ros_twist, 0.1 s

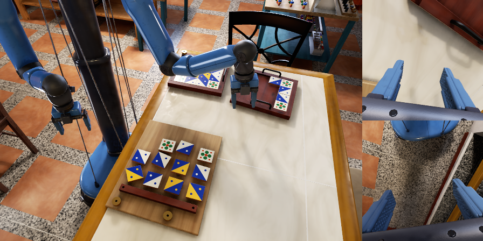R 311 -69 1022, 0 0 -100, 0 100 0, 94. L 401 591 1113, 11 14 -98, 27 95 16, 61. Base. Camera 1034 204 1793, -65 14 -74, 21 98 1

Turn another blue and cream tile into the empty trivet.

right_twist: {linear: {x: 0.000, y: 0.000, z: 0.000}, angular: {x: 0.00, y: 0.00, z: 0.00}}
right_gripper: {position: 0.094}
left_twist: {linear: {x: 0.095, y: -0.172, z: 0.000}, angular: {x: -0.08, y: -0.21, z: 0.58}}
left_gripper: {position: 0.061}
cmd_vel: {linear: {x: 0.000, y: 0.000}, angular: {z: 0.00}}
